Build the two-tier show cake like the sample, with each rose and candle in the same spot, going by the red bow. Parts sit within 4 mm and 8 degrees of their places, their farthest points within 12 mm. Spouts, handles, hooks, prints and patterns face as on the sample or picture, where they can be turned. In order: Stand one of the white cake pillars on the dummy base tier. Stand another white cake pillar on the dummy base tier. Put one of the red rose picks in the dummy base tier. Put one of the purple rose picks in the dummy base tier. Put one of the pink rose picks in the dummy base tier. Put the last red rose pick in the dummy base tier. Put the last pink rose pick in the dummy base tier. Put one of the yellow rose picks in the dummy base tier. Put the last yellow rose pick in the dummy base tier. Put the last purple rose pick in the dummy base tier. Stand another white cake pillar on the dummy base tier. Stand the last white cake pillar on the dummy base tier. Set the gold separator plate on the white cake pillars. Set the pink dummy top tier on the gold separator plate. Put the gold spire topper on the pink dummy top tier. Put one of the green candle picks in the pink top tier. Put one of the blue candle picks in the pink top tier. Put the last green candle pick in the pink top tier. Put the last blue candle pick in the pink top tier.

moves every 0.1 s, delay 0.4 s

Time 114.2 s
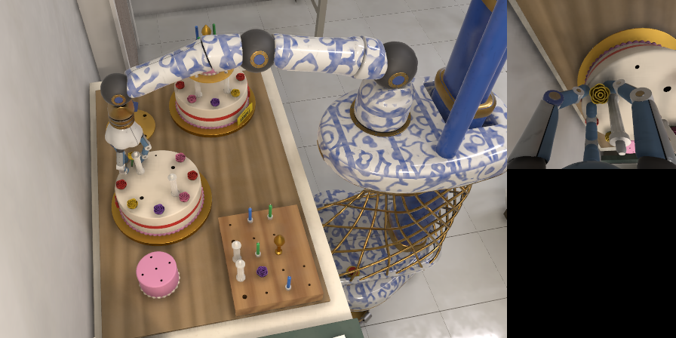C552 R418776465492600497580505440027t500488647i523515647m477513646e501698486

R499500501
R500499501
R502499500
R502499500
Ri502501501
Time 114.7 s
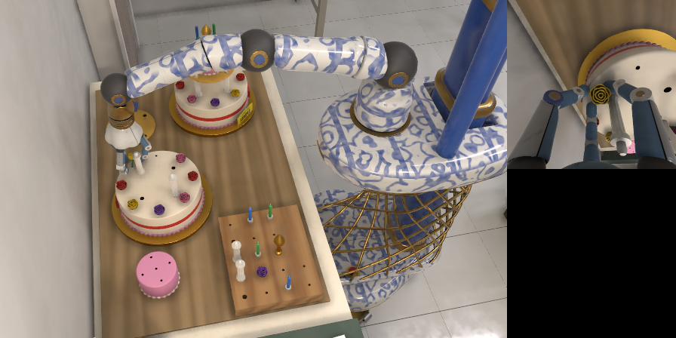C552 R418775465492600497580505440028t500488647i523515647m477513646e501698486

hold
hold
R500499503
R500498505
R500496506
R501494506498500500500
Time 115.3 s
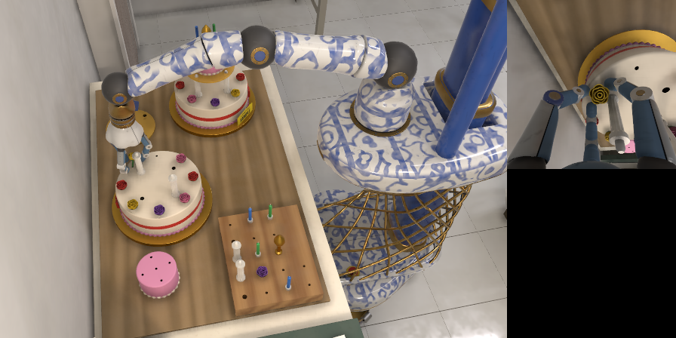C552 R418775466492600497580505441030t500488647i527515648m477513646e501696487

R502493507494501500500
R502492507489501500500
R503491506486501501500
R504492505485501501500
R505492504485501501500
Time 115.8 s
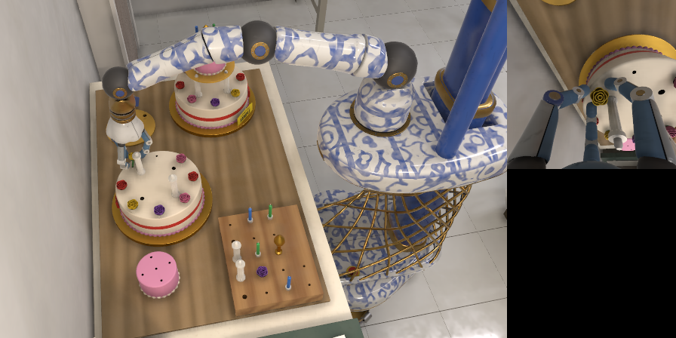C552 R419773468492600495580504440030t500488647i528515649m477513646e502694489

R505493504485501501500
R505493504486501501500
R505494504488501501500
R504495503492501500500
R502496503495501500500
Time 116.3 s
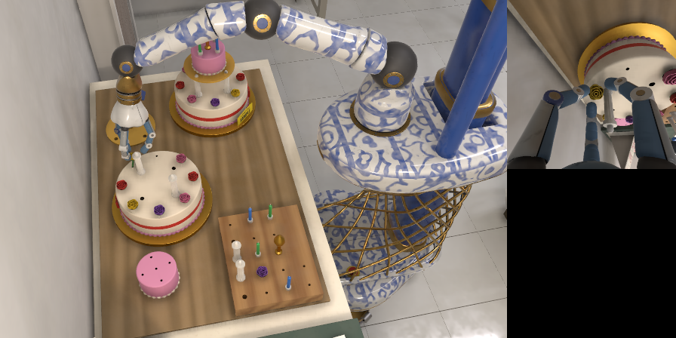C552 R420769470490595470579489440030t500488647i528515649m477513646e504687502

R501498501497500500500
R501500500
hold
hold
Rt500490500i491496498m504498501
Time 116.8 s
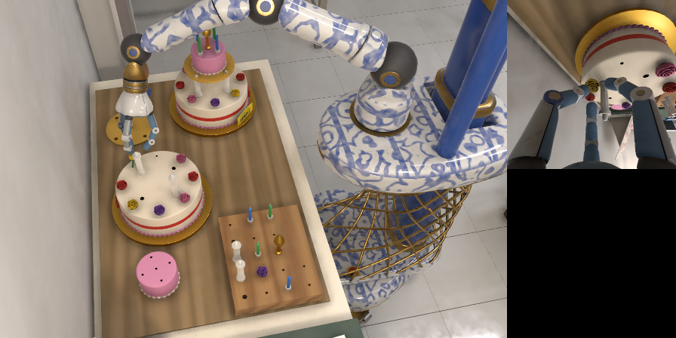C552 R422766472489589456578480440030t500488647i528515649m477513646e506685512

Rt500486500i495498498m500500501
hold
Rm499501500
R500501500
R500502499
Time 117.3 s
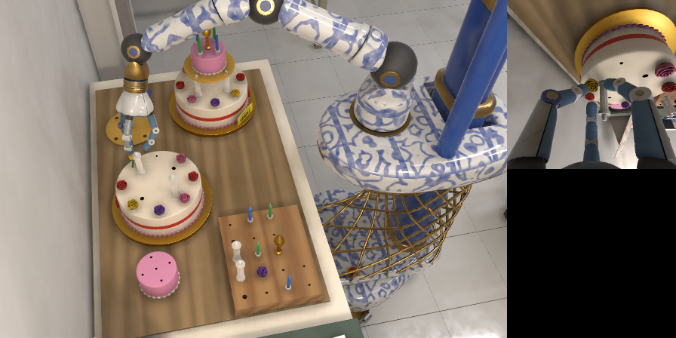C552 R422766471489589455578480441030t500483647i524513648m479512647e506685513

R500502499
R500502499
hold
hold
hold
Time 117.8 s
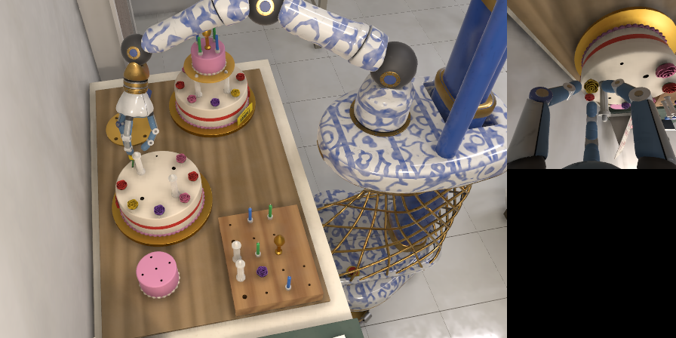C552 R422767471489589455578480441036t500474647i523513647m478513647e506685513

R499504497
R498508494
R499509494
R499507495
R499506496
R499506497
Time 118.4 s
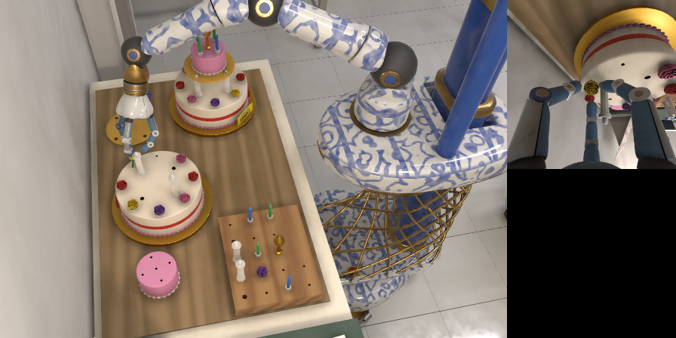C552 R422769470489589455578479441036t500474647i523513647m478513647e506686512

R499504499
R500501500
hold
hold
Rt500503500i497498500m503498500
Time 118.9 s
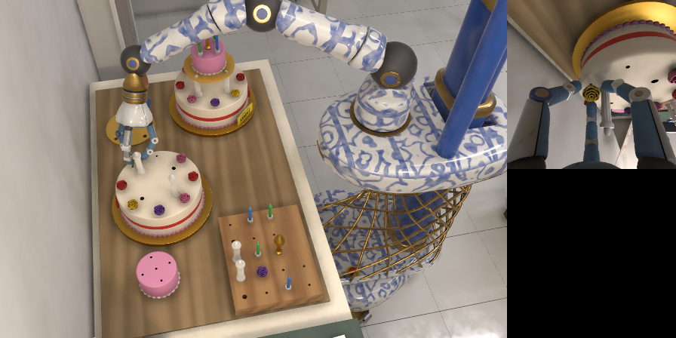C552 R422772468489589455578479441036t500474647i523513647m478513647e504689511

Rt500506500i495497500m505497500
Ri495497500m505497500
Rt500506500i495497500m505497500
Rt500506500i495497500m505497500
Rt500501499i498499499m502499499
Rt500505497i493496496m508495496
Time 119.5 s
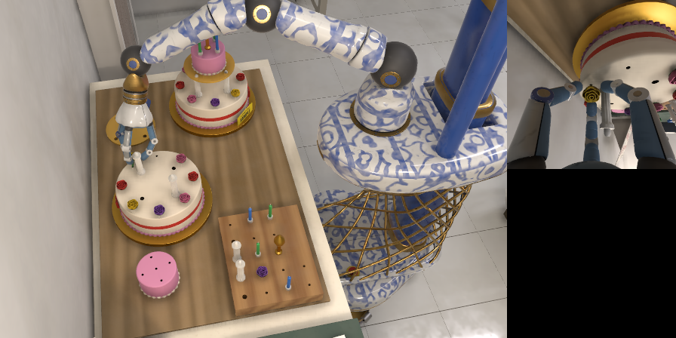C552 R422773468489589455578480441033t500476647i522512647m479512647e504689511

Rt500510495i487492493m514492492
Rt500514493i483490490m518490489
Rt500513494m517490490
Ri484491491
hold
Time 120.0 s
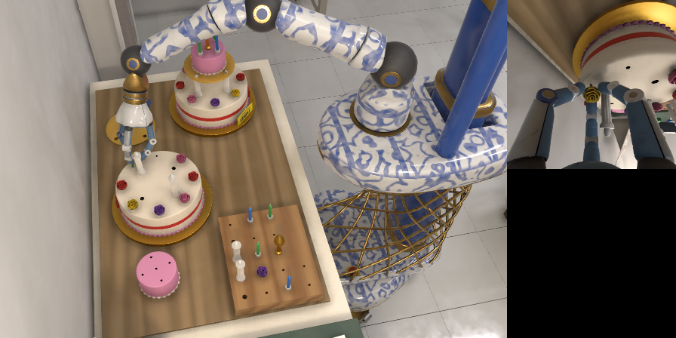C552 R422773468489589455578480441022t500481647i517510647m484510647e504689511

hold
R500498498504501499500
R499497497509502498500
R499496495511502497500
R499497496512502497500
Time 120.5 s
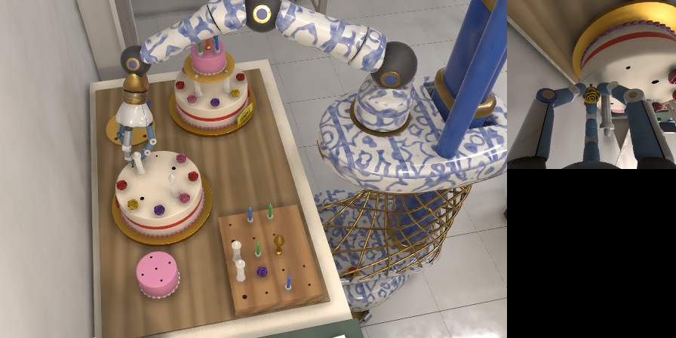C552 R422773468489589455578480441020t500482646i516509646m484509646e504689511

R499497496512502497500
R500498495512502497500
R500499495512502497500
R499499495511502497500
R499499495511502497500
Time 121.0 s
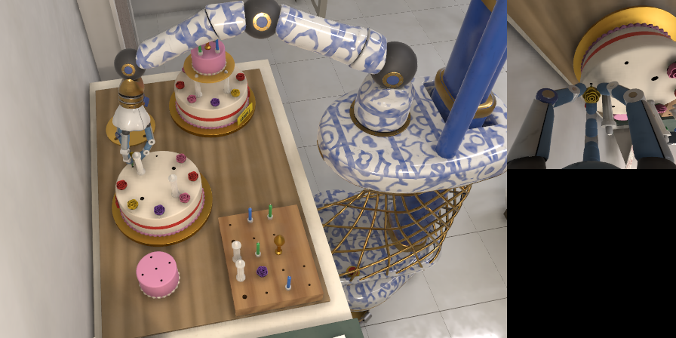C552 R421771467491594467576485437020t500482646i516509646m484509646e503688502

R499499496510502497500
R499500496508502498500
R499500498505501499500
R500499499503500499500
Ri485490492m517492491
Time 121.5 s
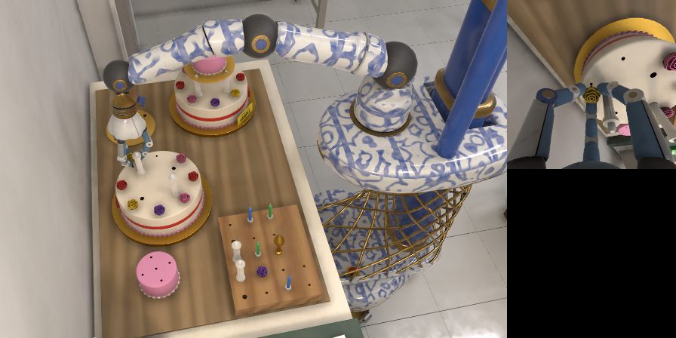C552 R421771465496599490573496432020t500482646i516509646m484509646e502692490

hold
R500500500
hold
R500501500
R500501501
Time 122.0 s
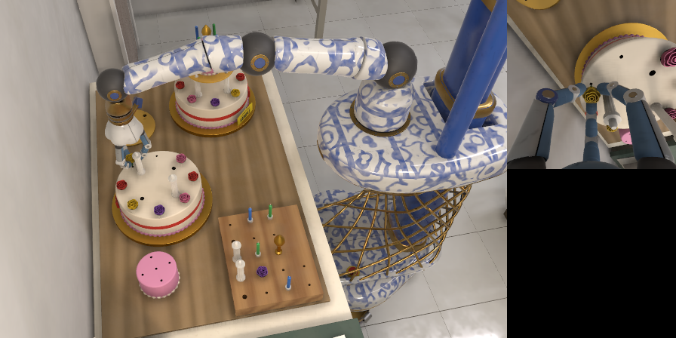C552 R421770464498600499572501430020t500482646i516509646m484509646e501698484

R500502501
R500503500
R500503500
hold
R501501500
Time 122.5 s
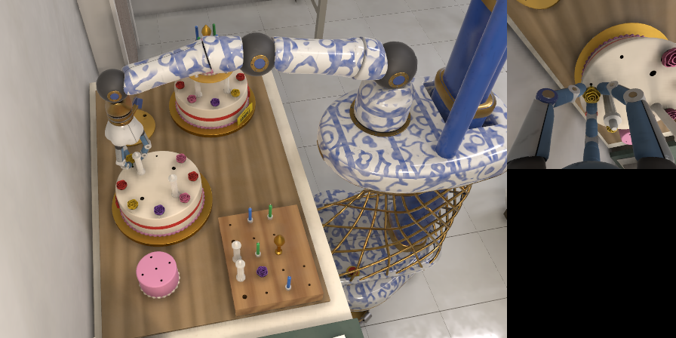C552 R421771464498600499572501430020t500482646i516509646m485509646e501699484

hold
R500500500
hold
hold
R500503500
